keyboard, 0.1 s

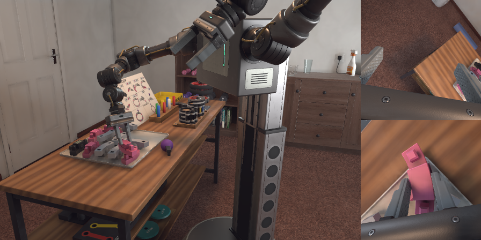R -240 486 1197, 25 91 -33, -79 0 -61, 33. L 8 75 741, -74 66 -12, -33 -21 92, 110. Base. Camera 597, 0 31 95, 100 0 0

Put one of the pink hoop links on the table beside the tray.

R> a7 f1 s20 q4 x32
